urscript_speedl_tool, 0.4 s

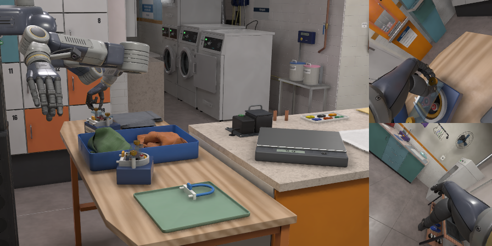R -316 274 1110, 11 94 -32, 41 -34 -84, 96, tips 15 -12 123, 21 106 124, 4 106 125, -13 107 122, -28 104 102. L -461 560 2417, 0 100 0, 100 0 7, 20, tips 15 -29 125, 24 -63 127, 6 -63 126, -10 -40 66, -22 -39 60. Base. Camera 699, 0 26 97, 100 -1 0

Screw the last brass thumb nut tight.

speedl(in_tool([0.000, -0.001, -0.001, 0.00, 0.00, 0.00]), a=5) # right
rq_move(0) # right
set_thumb([0.000, 0.000, 0.000]) # right
set_index([0.000, 0.000, 0.000]) # right
set_middle([0.000, 0.000, 0.000]) # right
set_ring([0.000, 0.000, 0.000]) # right
set_little([0.000, 0.000, 0.000]) # right
speedl(in_tool([0.001, 0.002, 0.002, -0.02, 0.00, 0.65]), a=5) # left
rq_move(245) # left
set_thumb([0.003, -0.019, -0.011]) # left
set_index([-0.003, 0.017, -0.005]) # left
set_middle([0.000, 0.000, -0.007]) # left
set_ring([0.000, 0.002, -0.005]) # left
set_little([0.002, -0.003, -0.008]) # left
set_base([0.000, 0.000, 0.000])
